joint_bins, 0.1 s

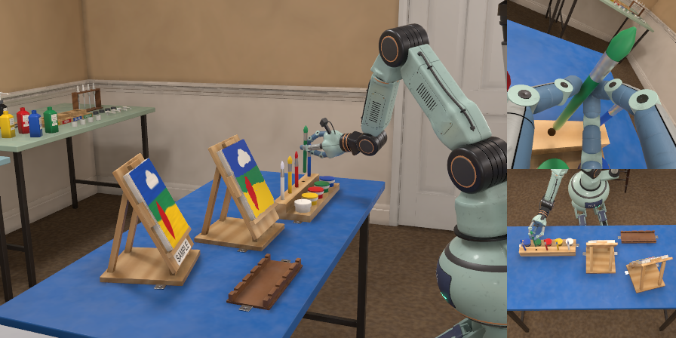R joints 57 30 120 -26 -59 109, 399 -498 174, 80 -57 -20, -58 -82 0, 8, tips 0 -19 147, 7 4 146, -7 4 146. Torso joints 177. Base. Camera 340 1470 608, 12 -96 -25, -99 -12 -1

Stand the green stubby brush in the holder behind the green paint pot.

128 128 128 128 128 128 0 128 128 128 128 128 128 128 128 128 128 128 128 128
